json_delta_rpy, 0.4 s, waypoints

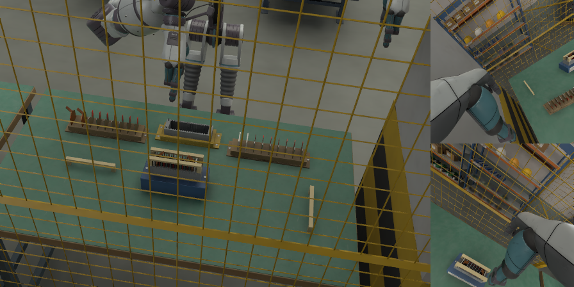R 835 -12 462, 1 0 -100, 100 0 1, 71, tips 22 -4 153, 21 120 154, 8 55 93. L 540 612 541, 0 0 -100, -100 0 0, 67, tips 22 4 153, 21 -112 154, 8 -55 93. Base. Camera 2002 209 1420, -70 -5 -71, -14 99 6

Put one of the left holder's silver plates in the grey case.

{"right": {"position": {"x": -33.0, "y": -61.7, "z": -56.2}, "rotation": {"roll": 0.2, "pitch": 0.5, "yaw": -0.5}, "grip": 0.40, "thumb": {"thumb_x": 0.0, "thumb_y": 17.1, "thumb_z": 0.2}, "index": {"index_x": 0.0, "index_y": -15.0, "index_z": 0.2}, "middle": {"middle_x": -0.1, "middle_y": -0.4, "middle_z": 0.0}}, "left": {"position": {"x": 15.3, "y": -30.2, "z": -69.1}, "rotation": {"roll": 0.0, "pitch": 0.1, "yaw": 0.0}, "grip": 0.39, "thumb": {"thumb_x": 0.0, "thumb_y": -17.2, "thumb_z": -0.1}, "index": {"index_x": -0.1, "index_y": 11.1, "index_z": 0.2}, "middle": {"middle_x": 0.0, "middle_y": 0.0, "middle_z": -0.1}}, "base": {"forward": 0.0, "left": -0.1, "turn_left": 0.0}}
